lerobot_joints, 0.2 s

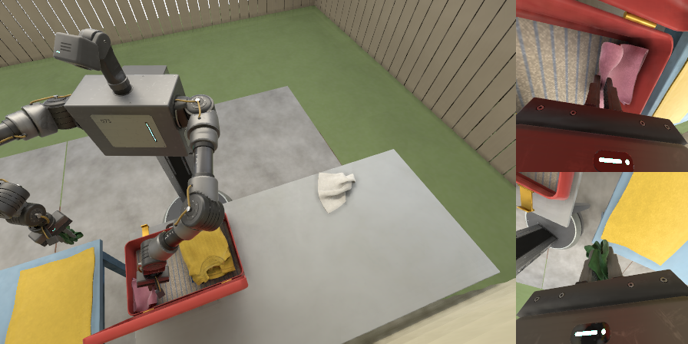R joints 108 36 -117 122 -68 4 -67, 449 -248 232, 0 0 -100, 87 -50 0, 17. L joints 84 12 -122 82 -35 -8 -1, 580 50 62, 21 -30 -93, 29 -89 35, 8. Torso joints 808. Base. Camera 769 507 1146, -57 -4 -82, -3 100 -3
{"right_j1.pos": 108.3, "right_j2.pos": 35.6, "right_j3.pos": -117.5, "right_j4.pos": 122.0, "right_j5.pos": -68.1, "right_j6.pos": 3.9, "right_j7.pos": -66.6, "right_grip.pos": 15, "left_j1.pos": 84.2, "left_j2.pos": 11.8, "left_j3.pos": -122.5, "left_j4.pos": 82.4, "left_j5.pos": -35.4, "left_j6.pos": -7.7, "left_j7.pos": -0.7, "left_grip.pos": 8, "t1.pos": 808.5, "forward.pos": 0.0, "left.pos": 0.0, "turn_left.pos": 0.0}

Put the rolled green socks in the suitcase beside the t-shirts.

{"right_j1.pos": 108.7, "right_j2.pos": 35.7, "right_j3.pos": -117.3, "right_j4.pos": 122.2, "right_j5.pos": -68.3, "right_j6.pos": 4.4, "right_j7.pos": -66.6, "right_grip.pos": 14, "left_j1.pos": 84.2, "left_j2.pos": 13.4, "left_j3.pos": -124.7, "left_j4.pos": 84.3, "left_j5.pos": -32.1, "left_j6.pos": -8.9, "left_j7.pos": -1.1, "left_grip.pos": 5, "t1.pos": 805.1, "forward.pos": 0.0, "left.pos": 0.0, "turn_left.pos": 0.0}
